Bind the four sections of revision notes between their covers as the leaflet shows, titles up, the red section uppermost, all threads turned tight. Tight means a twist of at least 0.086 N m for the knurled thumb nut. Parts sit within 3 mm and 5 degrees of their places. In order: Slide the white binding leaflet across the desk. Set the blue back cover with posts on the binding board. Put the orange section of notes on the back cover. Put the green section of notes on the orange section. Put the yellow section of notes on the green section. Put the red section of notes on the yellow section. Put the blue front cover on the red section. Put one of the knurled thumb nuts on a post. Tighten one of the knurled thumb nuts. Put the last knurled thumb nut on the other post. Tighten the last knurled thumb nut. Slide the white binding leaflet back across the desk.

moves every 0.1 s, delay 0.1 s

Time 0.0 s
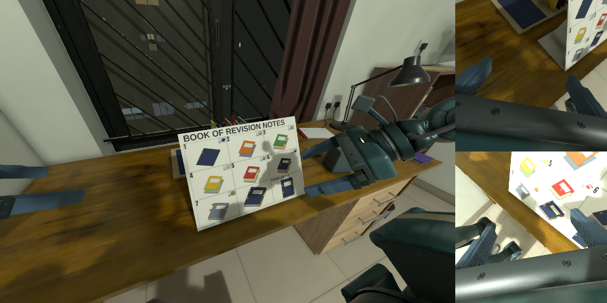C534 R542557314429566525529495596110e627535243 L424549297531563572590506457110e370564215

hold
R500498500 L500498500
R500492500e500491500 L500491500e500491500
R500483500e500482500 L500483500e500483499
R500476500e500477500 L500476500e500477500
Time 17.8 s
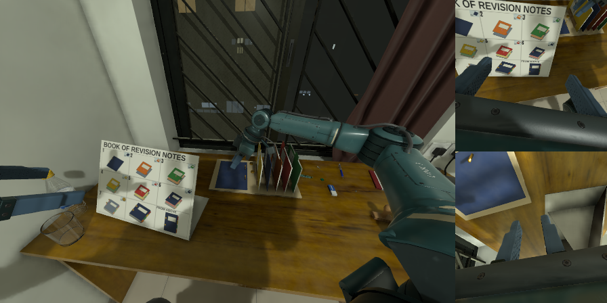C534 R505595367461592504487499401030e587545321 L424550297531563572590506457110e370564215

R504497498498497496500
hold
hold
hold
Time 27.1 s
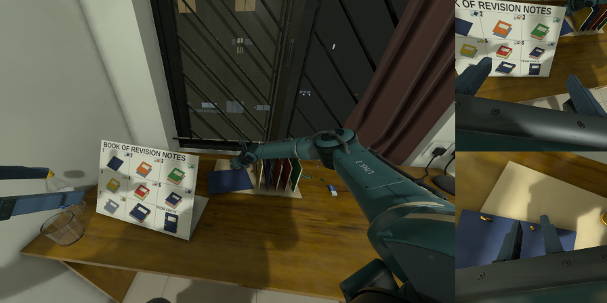C534 R506626409466577555585500553028e569547328 L424550297531563572590506457110e370564215

R508447498498506500500e514466496
R514447497497509500500
R520448496497510499500
R529453494496511499500
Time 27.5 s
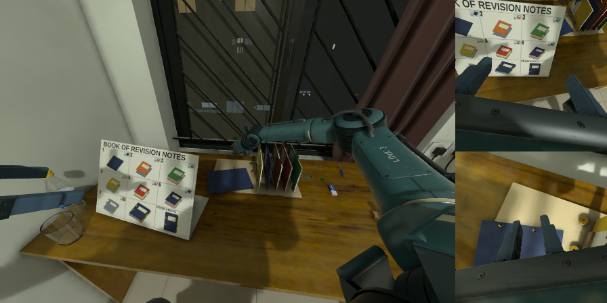C534 R511603408472578555590501544028e577533325 L424549297531563572590506457110e370564215

R537460492496512499500
R545470490496513500500
R552480489497514499500e531490481
R556491489497515499500
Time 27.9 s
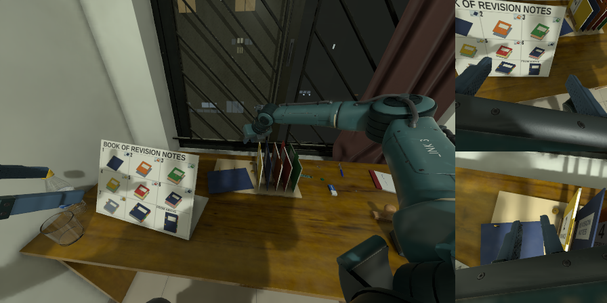C534 R528587404482581556596502527028e589527318 L424549297531563572590506457110e370564215

R558499489497517499500e530506481
R553505490497518499500e525511484
R544508491498518499500e517507488
R531509494499515499500e509505494
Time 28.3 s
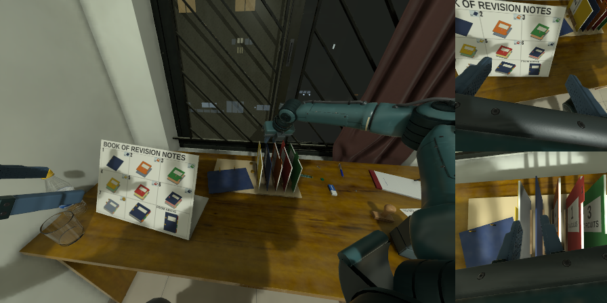C534 R551587400497583555600501503028e600530311 L424549297531563572590506457110e370564215

R518508497499511499500e503502498
R507506498499506499500
hold
R500500500
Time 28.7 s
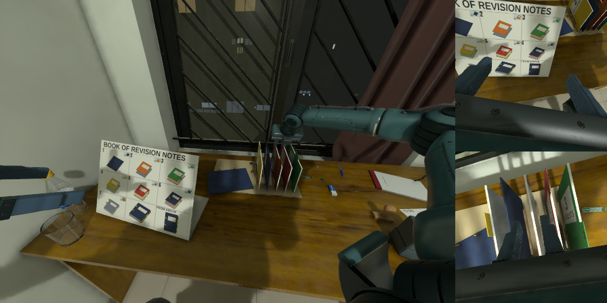C534 R558590399506584554599500489028e601531311 L424550297531563572590506457110e370564215

hold
hold
R500506503
R500512506
R501518511
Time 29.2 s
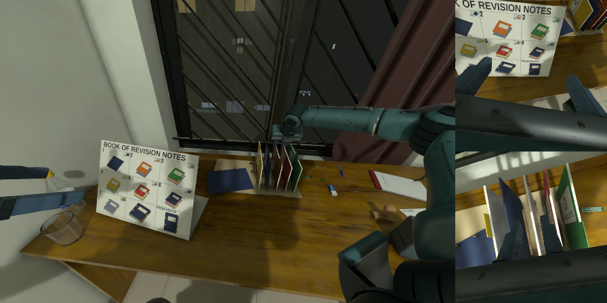C534 R558592399506584554599500489028e599531312 L424550297531563572590506457110e370564215

R501521514
R502523514
R501521513
R501518512
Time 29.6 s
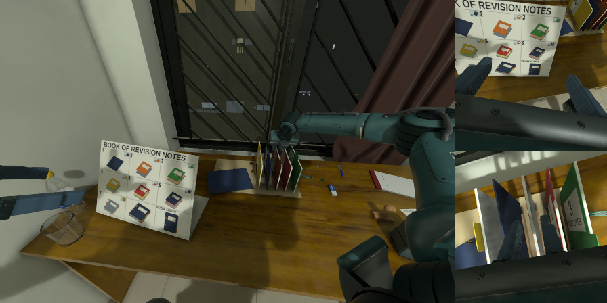C534 R558601405506584554599500489028e595534316 L424550297531563572590506457110e370564215

R501513509
R501507504
R500502501
hold
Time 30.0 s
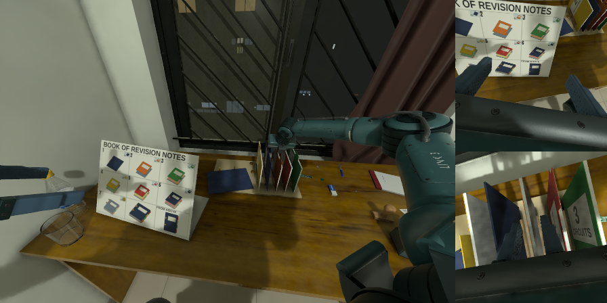C534 R558606408506584554599500489028e593536317 L424550297531563572590506457110e370564215

R500500500501500500472
hold
hold
hold
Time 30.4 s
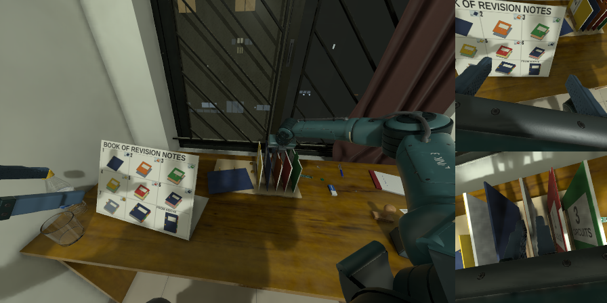C534 R558606408506584555599500489007e593536317 L424550297531563572590506457110e370564215

hold
hold
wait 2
R500492500
R500483500
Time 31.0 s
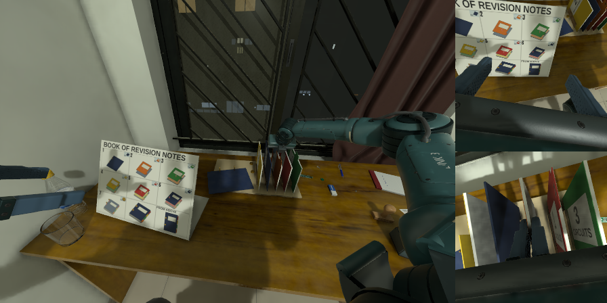C534 R558605408506584555599500489005e593536317 L424550297531563572590506457110e370564215

R500469500
R500459500e503483495
R500450500
R499446500
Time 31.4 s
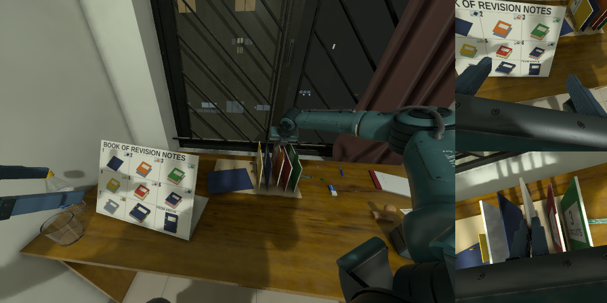C534 R559591408506583555599500489005e595530315 L424550297531563572590506457110e370564215

R500445500499500500500
R500446500
R499446500
R495447500501501501500e493482499
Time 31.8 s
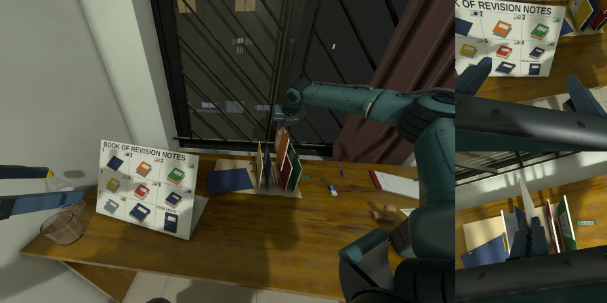C534 R559568408506584554599500489005e594523314 L424549297531563572590506457110e370564215

R481455497503503503500e491481499
R465466493506506506500e490484501
R454476491507509508500e488487502
R450481490508510509500e485488504
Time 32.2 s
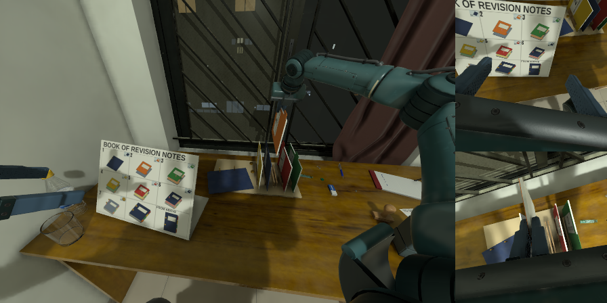C534 R548550406504581559598507483005e590516314 L424550297531563572590506457110e370564215

R449484489509510509500e484489505
R452487489510511510500e484490505
R457492488510511511500e486492504
R463498488510511511500e487494504
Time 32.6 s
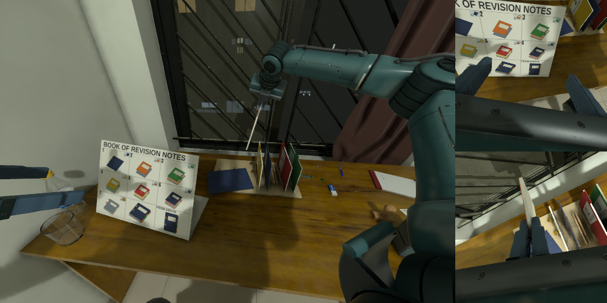C534 R528544401504572569592524470005e583512316 L424550297531563572590506457110e370564215

R469503488510512511500
R475508489510512512500
R480512489510512512500
R485516489510512511500
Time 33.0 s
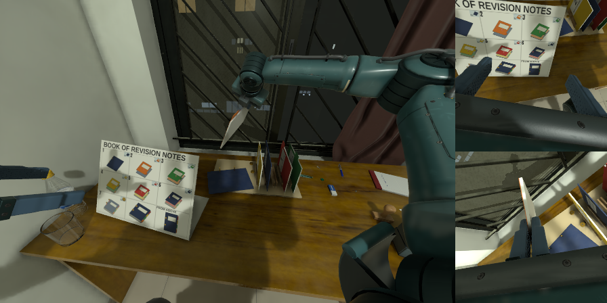C534 R515546396505562579580544460005e579512318 L424550297531563572590506457110e370564215

R489521489509512511500
R492524490510511511500
R495528490510512511500
R498532489510512511500e489514509
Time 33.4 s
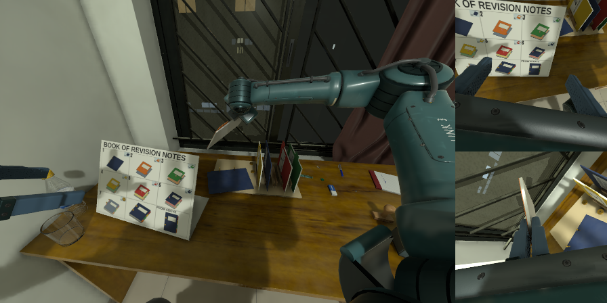C534 R511555392510550586565562456005e575517321 L424550297531563572590506457110e370564215

R501535490510512511500e489516509
R503538491510512511500e487520510
R503542491510512511500e485524511
R503544491510512511500
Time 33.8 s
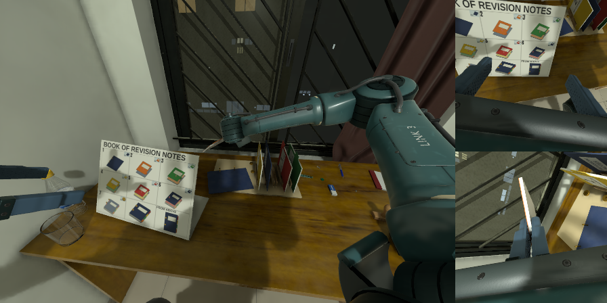C534 R511571388519540590545578456005e570525326 L424549297531563572590506457110e370564215

R504546491510512511500
R505548491510512511500
R503550492510511511500e478537507
R502552492510511511500e475540505 Le501502502
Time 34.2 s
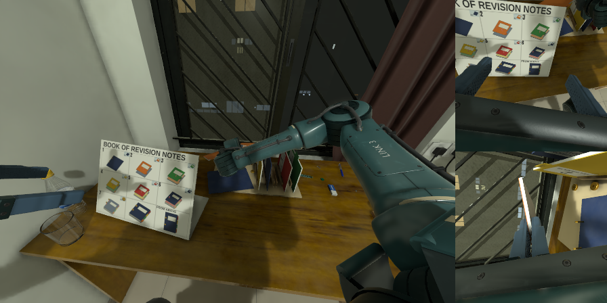C534 R513590384529530591524590463005e561540329 L424549297531563572590506457110e370564215

R502551493510511510500e473541502
R501547493509510509500
R500536495506507506500
R500523498503503503500
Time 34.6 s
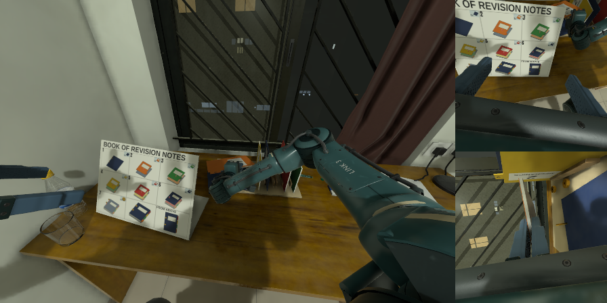C534 R513612381539522589506596473005e552556329 L424549297531563572590506457110e370565215

R500510499
R501504499500500501500
hold
hold
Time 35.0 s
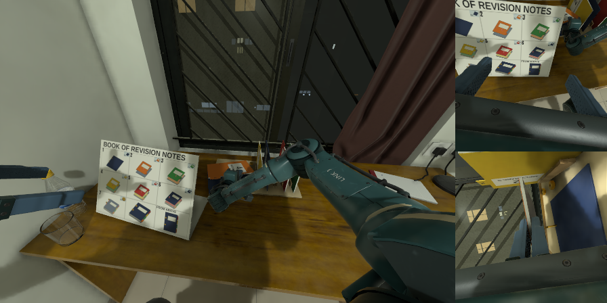C534 R514616381540522589504597475005e551558329 L424549297531563572590506457110e370565215

R500501500
R499502500
R499504500501501500500
R499505500
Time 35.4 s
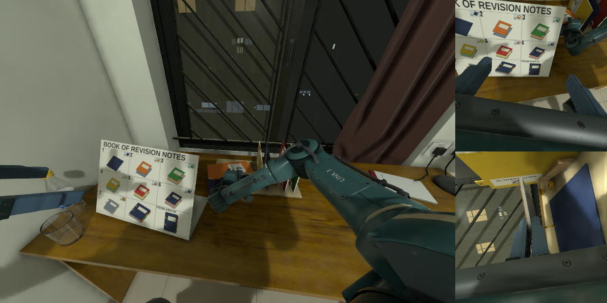C534 R513617381541521589504597475005e550559329 L424549297531563572590506457110e370565215

R499506501
R499506501
R500505500
R500504500
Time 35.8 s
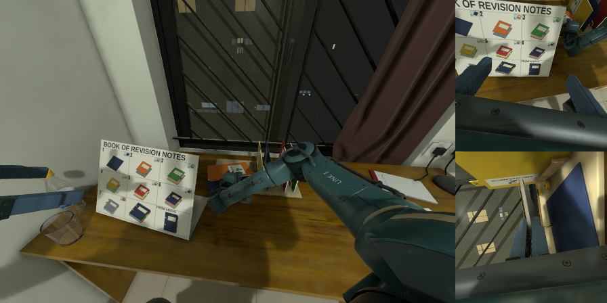C534 R513619381541521589504597475005e549561328 L424549297531563572590506457110e370565215

R500504500
R500505500
R500506499
R500507499
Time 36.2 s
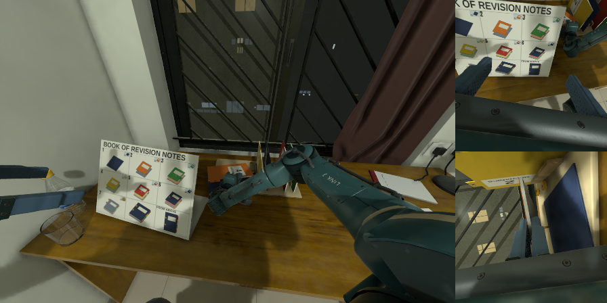C534 R513621381541520589504597476005e549562328 L424549297531563572590506457110e370565215

R500508500499501500500
R500506501
hold
hold
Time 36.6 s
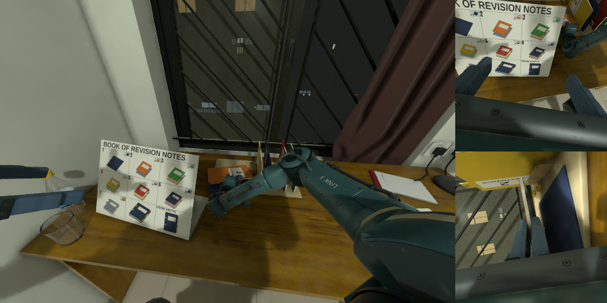C534 R513624381542521588504597475005e548564327 L424549297531563572590506457110e370565215

hold
R500502498497499500510
R501505495494499499523
R501508492489499498500
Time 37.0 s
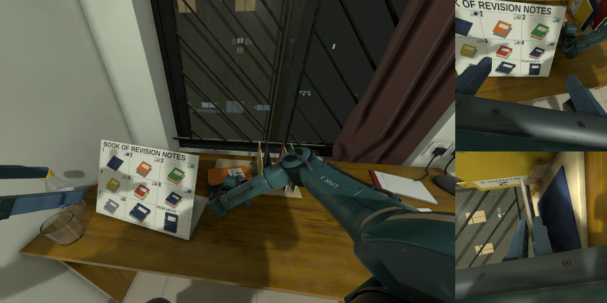C534 R513625380541524588504596471019e549564328 L424549297531563572590506457110e370565215

R501510490485499498500
R502509488482500498500e508491502
R503507485482500497500e508490502
R503500481483499497500e509486503
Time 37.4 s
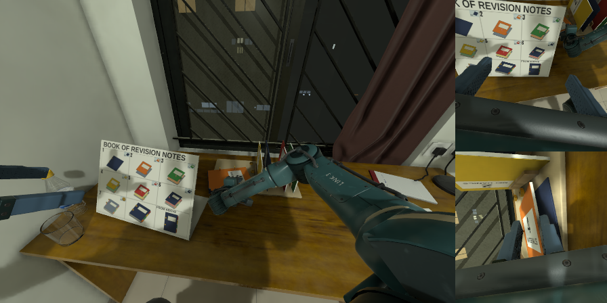C534 R514629375542543580508586449028e552561328 L424550297531563572590506457110e370565215

R505490480485498496500e514483503
R506471489489494495500
R508455499492490494500
R511449505493488493500
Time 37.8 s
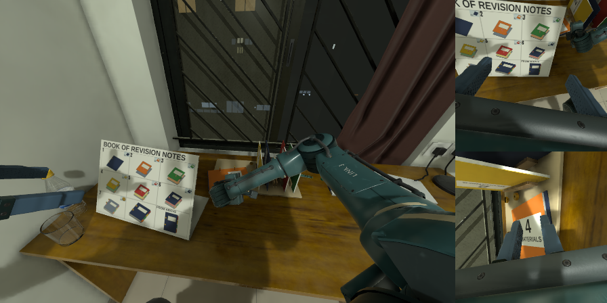C534 R517618370539554575519575436028e561550329 L424550297531563572590506457110e370565215

R513448507493488492500
R517450509493487492500e534463491
R521452511493487493500e538465486
R526455512493487492500
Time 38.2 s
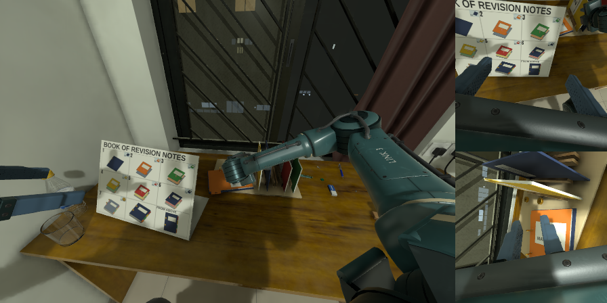C534 R524597374530558576540565435028e576535326 L424550297531563572590506457110e370565215

R530459513492486492500
R533462515492486492500
R536465516492486492500
R538470517492485491500
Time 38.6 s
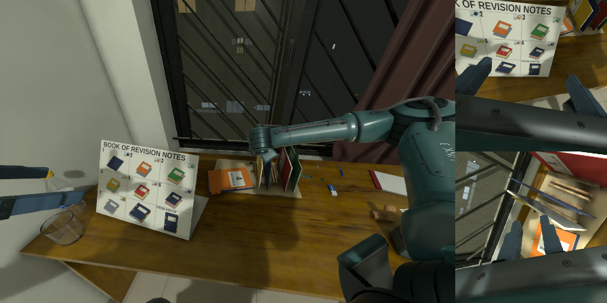C534 R536582379523563574558553437028e590529318 L424550297531563572590506457110e370565215

R539475517492485491500
R540481517492485491500
R539486517492485491500e521503479
R538492517492485491500
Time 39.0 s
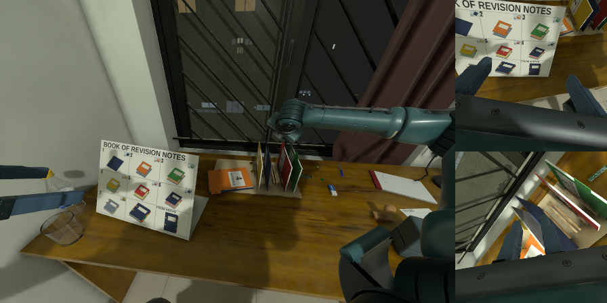C534 R554571387515570570578535448028e607530304 L424550297531563572590506457110e370565215

R537498516492485491500
R534506514492485491500
R530512512493485491500
R526520510492485491500
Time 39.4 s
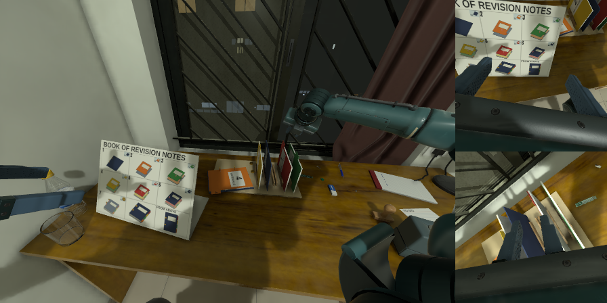C534 R569573393509576564591519464028e611533300 L424550297531563572590506457110e370565215

R521527508492485491500
R517533506492486492500
R513534504493487492500
R508527502495490494500
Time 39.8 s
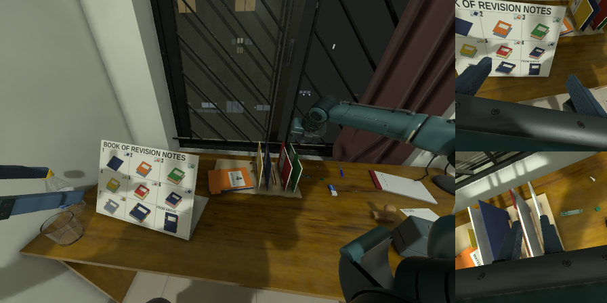C534 R576586396506583556598504483028e611535301 L424550297531563572590506457110e370565215

R504518501497493496500
R502509500
hold
R500500500500500500500
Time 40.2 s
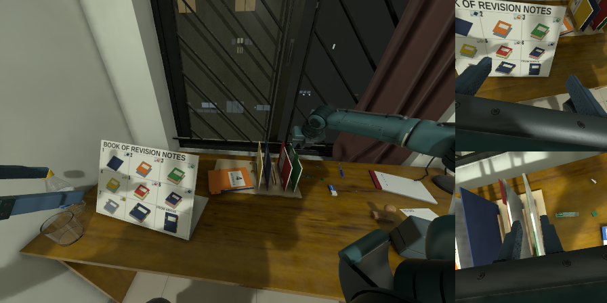C534 R577591397506584554599500489028e610535301 L424550297531563572590506457110e370565215

hold
R500501501
R500505503
R500510506
R501516510
R501520514
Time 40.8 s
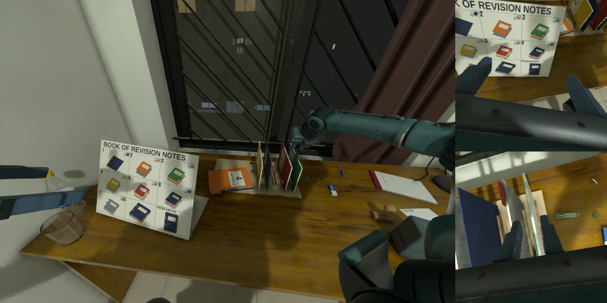C534 R577594398506584554599500489028e609535304 L424550297531563572590506457110e370565215

R502522514
R502521513
R501517511
R501512508
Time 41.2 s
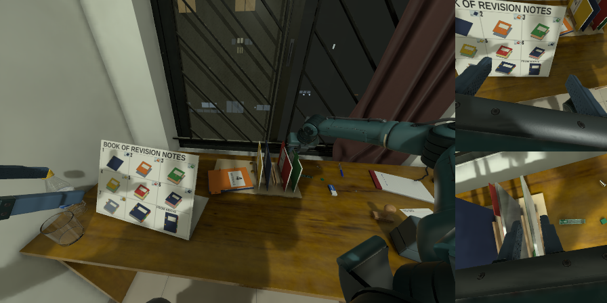C534 R578602404506584554599500489028e605536308 L424550297531563572590506457110e370565215

R501506504
hold
R500500500
R500500500500500499473
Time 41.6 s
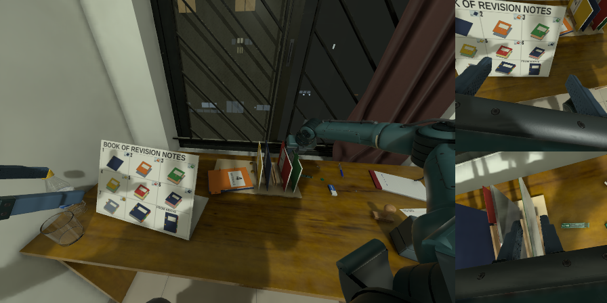C534 R578605406506584554599500489028e603537310 L424550297531563572590506457110e370565215

hold
R499500500500500500500
hold
R500500500
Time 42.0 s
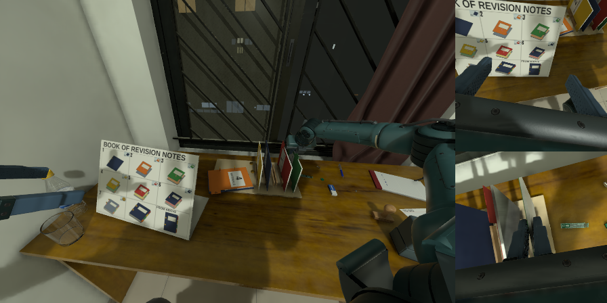C534 R578605406506584554599500489005e603537310 L424550297531563572590506457110e370565215

hold
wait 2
R500492500
R500482500
R500467500
